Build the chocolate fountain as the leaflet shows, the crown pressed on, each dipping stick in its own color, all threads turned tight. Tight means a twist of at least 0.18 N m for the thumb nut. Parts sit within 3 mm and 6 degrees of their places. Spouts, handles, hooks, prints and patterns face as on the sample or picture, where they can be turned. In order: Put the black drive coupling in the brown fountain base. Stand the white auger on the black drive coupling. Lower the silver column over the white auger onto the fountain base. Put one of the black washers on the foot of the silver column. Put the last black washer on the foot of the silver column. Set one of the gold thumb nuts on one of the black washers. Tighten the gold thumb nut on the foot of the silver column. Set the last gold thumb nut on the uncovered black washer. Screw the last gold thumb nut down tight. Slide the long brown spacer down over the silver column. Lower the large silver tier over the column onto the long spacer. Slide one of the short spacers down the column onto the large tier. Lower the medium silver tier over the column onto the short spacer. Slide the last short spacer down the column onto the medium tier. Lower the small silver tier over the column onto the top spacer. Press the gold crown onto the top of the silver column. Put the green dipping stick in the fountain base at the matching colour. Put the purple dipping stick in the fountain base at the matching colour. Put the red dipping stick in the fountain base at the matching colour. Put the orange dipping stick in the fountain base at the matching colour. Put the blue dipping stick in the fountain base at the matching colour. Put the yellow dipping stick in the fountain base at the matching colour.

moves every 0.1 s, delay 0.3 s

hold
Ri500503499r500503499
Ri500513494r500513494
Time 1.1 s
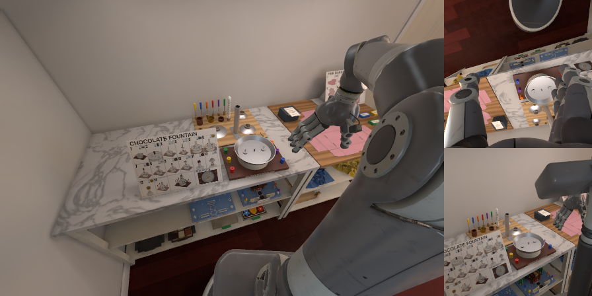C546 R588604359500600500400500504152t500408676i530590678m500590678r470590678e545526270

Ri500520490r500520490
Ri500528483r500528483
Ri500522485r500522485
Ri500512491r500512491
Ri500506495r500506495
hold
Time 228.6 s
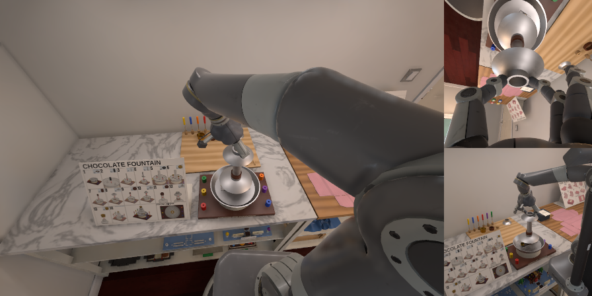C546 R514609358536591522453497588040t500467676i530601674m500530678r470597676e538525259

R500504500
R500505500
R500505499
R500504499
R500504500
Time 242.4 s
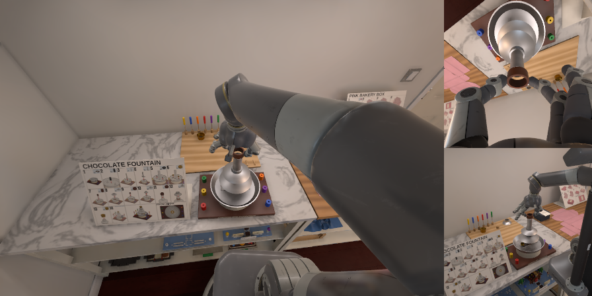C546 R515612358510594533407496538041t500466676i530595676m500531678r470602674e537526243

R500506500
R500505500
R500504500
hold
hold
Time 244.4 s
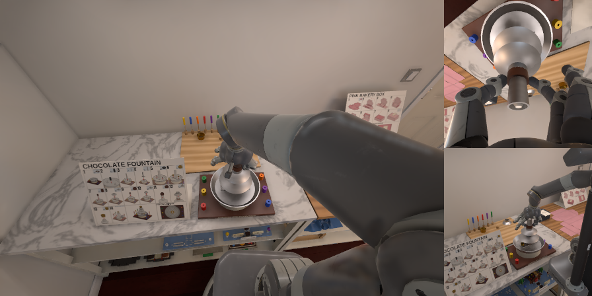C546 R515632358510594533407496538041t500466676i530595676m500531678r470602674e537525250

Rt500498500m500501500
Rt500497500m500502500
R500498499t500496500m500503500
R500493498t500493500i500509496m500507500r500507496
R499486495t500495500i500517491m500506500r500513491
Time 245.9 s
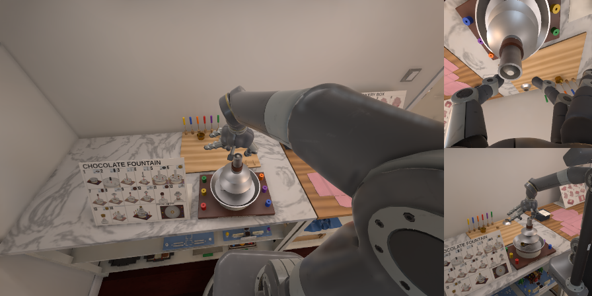C546 R516625372507594533405496532057t500459676i530624658m500539678r470624657e537525258

R507519554502485500500
R508520554502484500500
R508521555503484501500e516520550
R508522555503483501500
R508522554503483501500
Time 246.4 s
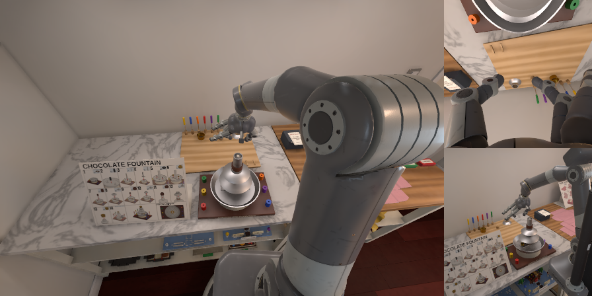C546 R520635403499594533400496508057t500459676i530625657m500539678r470624657e538529288

R507522553504484501500
R507523553505484501500
R507524553504485501500
R507525553504487501500
R507526552504489501500
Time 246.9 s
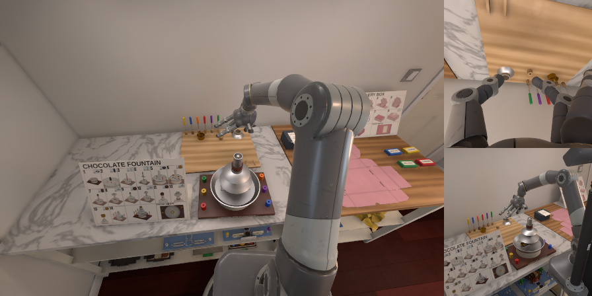C546 R524648433487593534403495476057t500459676i530625657m500539678r470624657e548544316

R506527549504491500500
R504527542504494500500
R502524534503496501500
R502519524
R501517515502499500500
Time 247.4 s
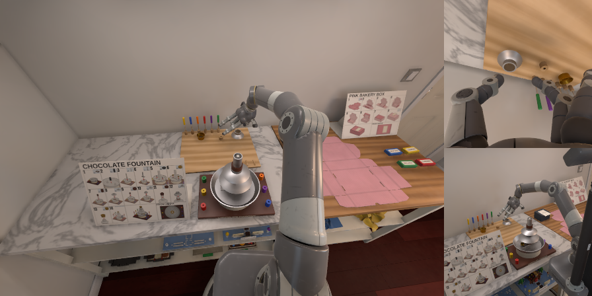C546 R527662460479591535411496456057t500459676i530625657m500539678r470624657e554571340

R500513508
R499510504
R499507501
R500505500
hold
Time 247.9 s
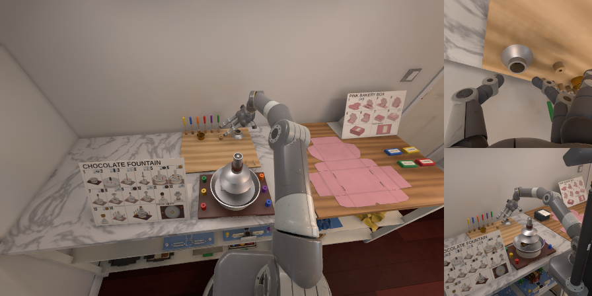C546 R528672470477590536412497453057t500459676i530625657m500539678r470624657e552590349

hold
hold
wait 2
R499504500
R499509500
R499513501499500499500
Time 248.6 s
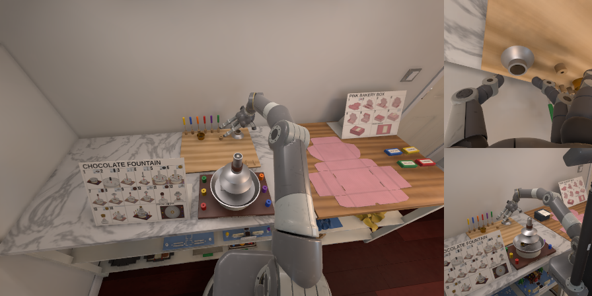C546 R528674471477590536412497453057t500459676i530625657m500539678r470624657e552591349

R499515501
R498513501
R500510501
R500506501
R500505500
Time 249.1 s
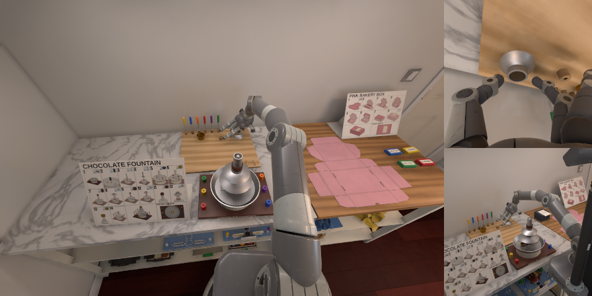C546 R528680471478591535412497453057t500459676i530625657m500539678r470624657e551594350

R500503500
R500502500
hold
hold
hold
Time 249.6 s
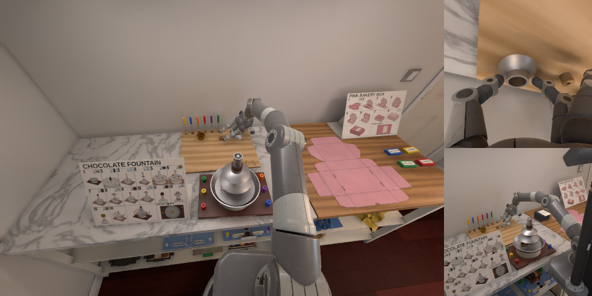C546 R528683471478591536412497453057t500459676i530625657m500539678r470624657e551596351

Rt500505500m500495500
hold
Rt500505500m500495500
Rt500505500m500495500
Rt500505500m500495500
Rt500505500m500495500
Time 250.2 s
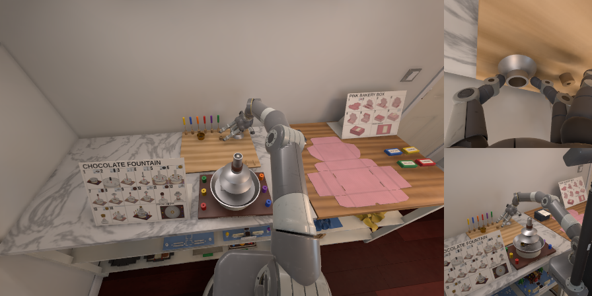C546 R527683471478591536412497453050t500462676i530625657m500536678r470624657e551596351

Rt500501500m500499500
Rt500505499i500497502m500491498r500498502
Rt500510497i500493506m500482495r500494505
Rt500515495i500493506m500477492r500493506
R500497500t500514496i500492506r500492506
R500492500t500515496i500492506m500477493r500492506
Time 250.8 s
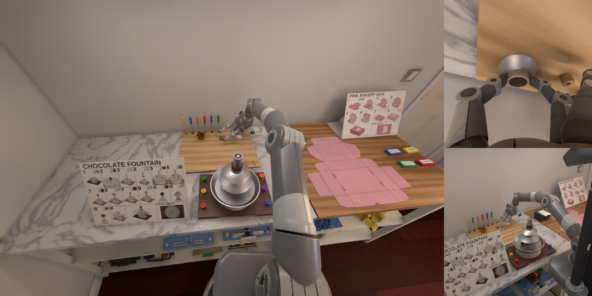C546 R527683471478591536412497453042t500466676i530623658m500531678r470624658e551596351

R500485497t500515496i500492506r500492506
R499479493500501500500i500492505r500492505
R499472485500502500500i500492505r500492505
R497466474499503500500i500492505r500492505
R496462465498505500500i500492505r500492505
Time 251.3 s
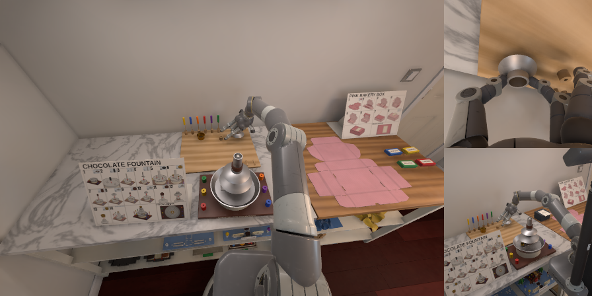C546 R527679470478591536412497453040t500467676i530611668m500530678r470612667e551594350

R495461459498508500500i500493504r500492504
R494462455498511500500i500496502r500493504
R495464453497513499500
R495464453496514499500i500498500r500496502
R494465453497516499500
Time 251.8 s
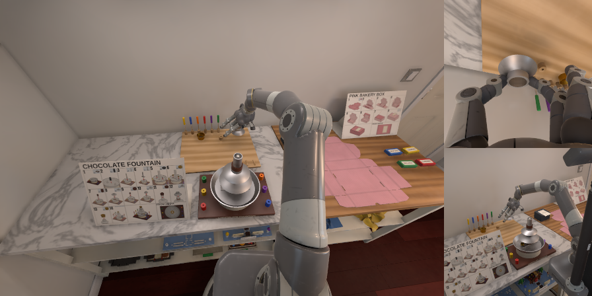C546 R525660453482591537407496463040t500467676i530600675m500530678r470599674e553568337

R493466453497517499500i500497501r500499500
R493466452497518499500
R494466452498518499500
R494467451499518499500
R493467451499519499500
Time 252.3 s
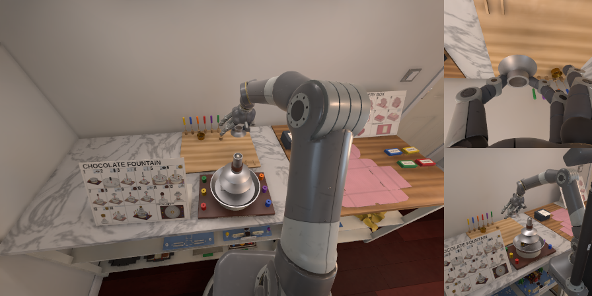C546 R522641427494593537400497492040t500467676i530596675m500530678r470595676e544542313

R493467451500519499500
R493469451500517499500
R493469450500516499500
R494470450501515499500
R493471449501513499500
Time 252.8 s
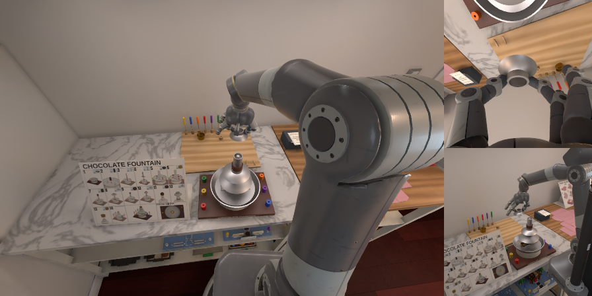C546 R519622399508592538404497527040t500467675i530595676m500530678r470595676e537529285

R493473450500510499500
R494476451500508500500
R495483456500506500500
R495491465
R496501478
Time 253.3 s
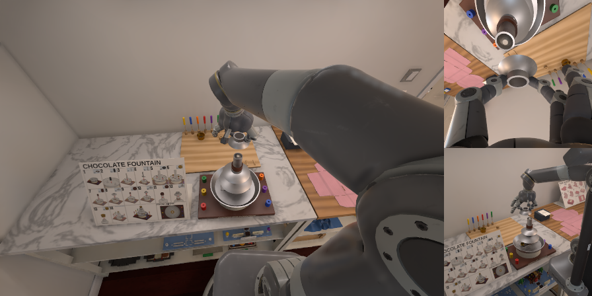C546 R516607371518591537413497549040t500467675i530595676m500530678r470595676e537525257

R498510490499501500500
R499512497
R500510499
R500507500
R500505500
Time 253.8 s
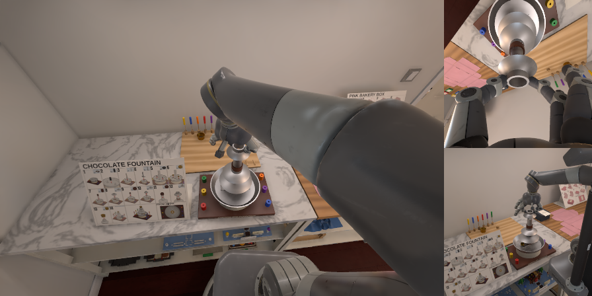C546 R514607358519591537415497553040t500467675i530595676m500530678r470595676e539526243

hold
hold
hold
hold
hold
hold
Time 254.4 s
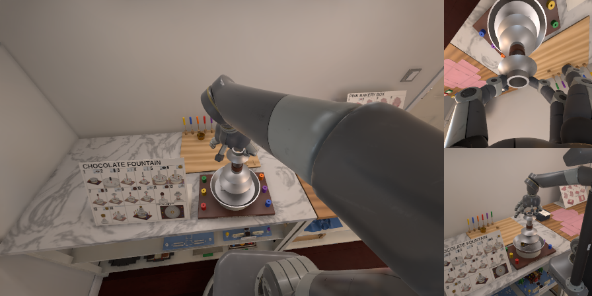C546 R514610357519591537415497553040t500467675i530595676m500530678r470595676e539526243

R501500500
R502501500
R501502500501500500500
R500502500
R500502500
R500504500
R500505500
R500505500
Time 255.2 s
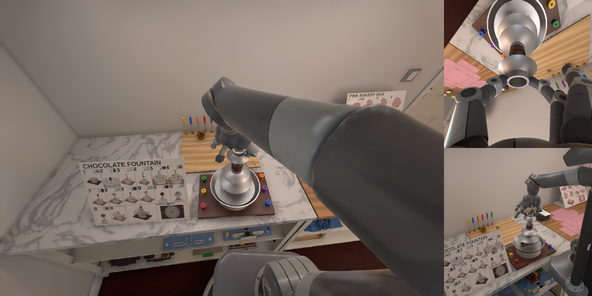C546 R515611358519591537415496553040t500467675i530595676m500530678r470595676e539526243

R500504500
R500503500
hold
hold
R501500500
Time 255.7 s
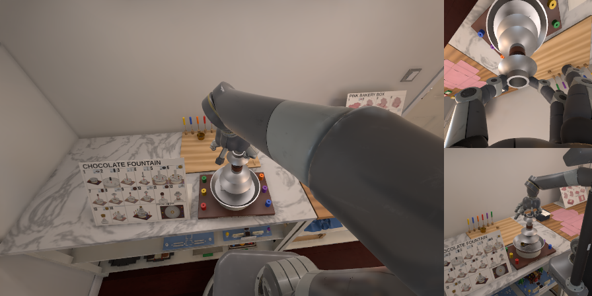C546 R514613358519591537415496553040t500467675i530595676m500530678r470595676e539526244

hold
hold
hold
R500505500
R500511500
R500516500
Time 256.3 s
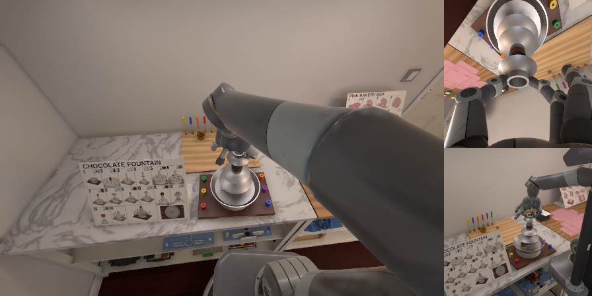C546 R515614358519591537415496553040t500467675i530595676m500530678r470595676e539526244

R500519499
R500517499
R500512500
R500507500
R500504500
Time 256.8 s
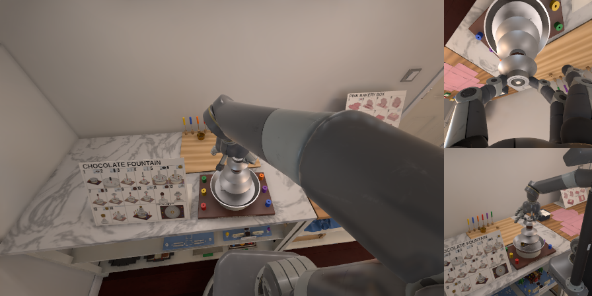C546 R515621357520591537415497553040t500467675i530595676m500530678r470595676e539526246

R500502500
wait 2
Rt500507498m500488497
Rt500501500m500499500
Rt500498500m500501500
Rt500497500m500502500
R500498498t500496500m500503500
R499493497t500492500i500508496m500508500r500508496
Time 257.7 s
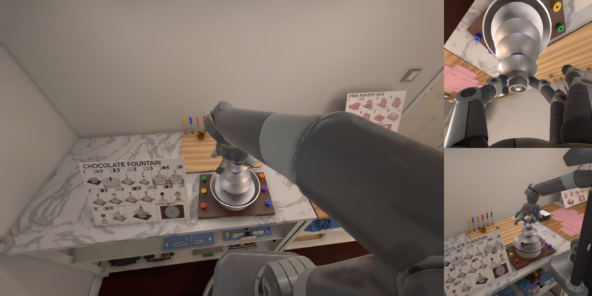C546 R514624358519591538415496553041t500467676i530595676m500531678r470595676e538525248

R497487495t500489500i500519490m500511500r500517491
R496483494t500491500i500520488r500517490
R494480498i500516489r500516489
R491479505i500510492r500514490
R486482521499499500500i500509493r500511492
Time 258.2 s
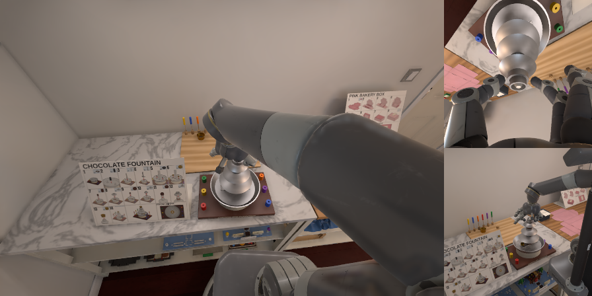C546 R514621356519591537415496553056t500459676i530603672m500539678r470603672e539526245

R481487535499497500500i500506495
R479495546500496500500r500502498
R478500551500495500500i500501499r500501499
R477505552500493500500i500503497r500503497
R477509553501491500500
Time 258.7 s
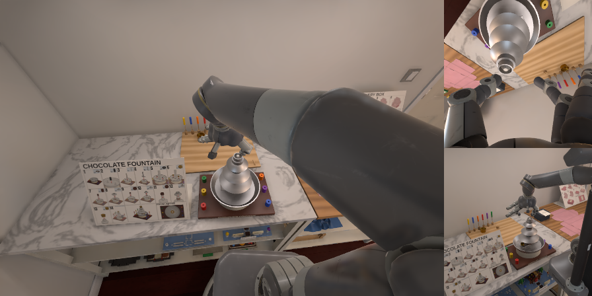C546 R507611364518591537414497551066t500454676i530624658m500544678r470624658e537525252

R477514551501490501500
R478517550502489501500
R479520549502488501500
R479523548502488501500
R479525548502487501500
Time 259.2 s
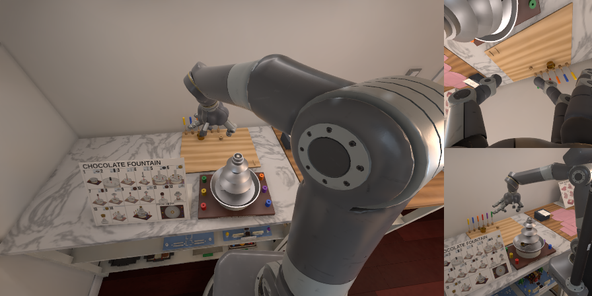C546 R495615393514591538408497539067t500454676i530623659m500544678r470622659e532528282

R479527547502487501500
R480530545503488501500
R481532544503488501500
R481533543503488500500
R482535543503489500500
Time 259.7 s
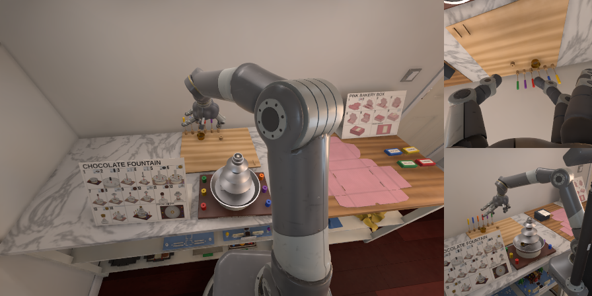C546 R483628419504591541402496517067t500454676i530623659m500544678r470622659e527539308

R482537541503490501500
R483538540503491501500
R484539538503492500500
R485540535503494500500
R488538529503496501500
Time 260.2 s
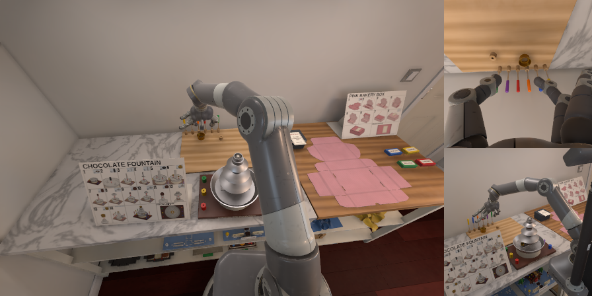C546 R472647443495590544400496496067t500454676i530623659m500544678r470622659e523559330

R491532522502497501500
R494524515
R496519509502499500500
R498514505
R499510502
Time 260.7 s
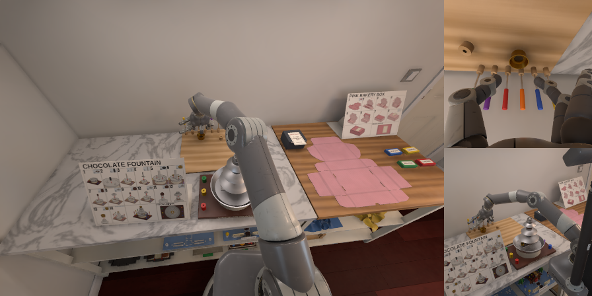C546 R465668461491589545401496486067t500454676i530623659m500544678r470622659e516584344

R500507500
R500505499
R500502500
hold
hold
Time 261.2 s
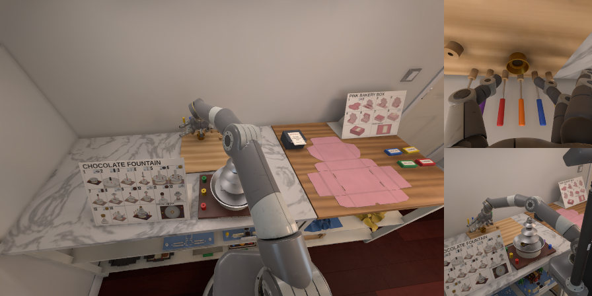C546 R464675463490588546401497486067t500454676i530623659m500544678r470622659e515590346

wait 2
R500504500
R500509499499500501500
R500515499
R500517500
R500515500
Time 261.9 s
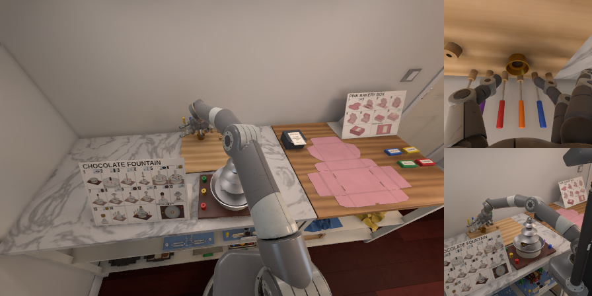C546 R463677464490588547401497485067t500454676i530623659m500544678r470622659e515591347

R500511500
R500508500
R500505500
R500503500
hold
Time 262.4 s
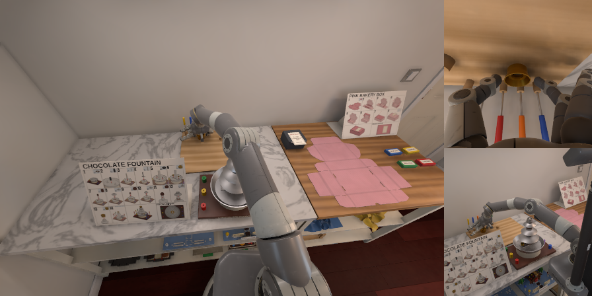C546 R464685463490588546401496486067t500454676i530623659m500544678r470622659e514594348

hold
hold
Rt500505500i500502498m500495500r500503498
hold
Rm500495500
Rt500505500m500495500
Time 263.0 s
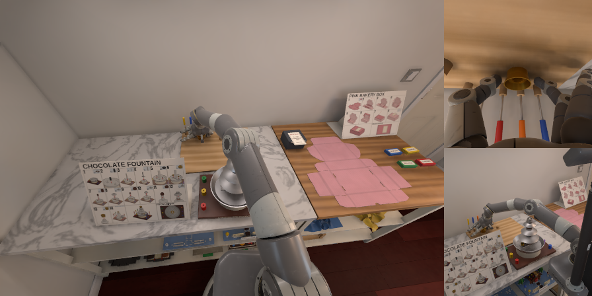C546 R463686463489588546401496486066t500454676i530622659m500544678r470622659e514595348

Rt500505500m500495500
Rt500505500m500495500
Rt500505500m500494500
Rt500505500m500495500
Rt500501500m500499500
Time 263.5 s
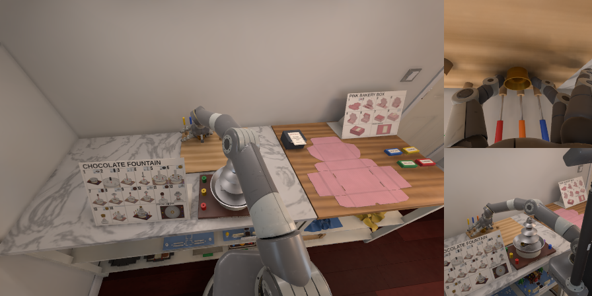C546 R463686463489588546401496485052t500461676i530621660m500536678r470625657e514595348

Rt500512497i500501499m500481494r500497503
Rt500524492i500498502m500462485r500493506
Rt500534487i500494505m500450475r500493506
R500497500i500492506m500452476r500492506
R500492500t500534487i500492506m500452476r500492506
R501485497i500493505r500492506
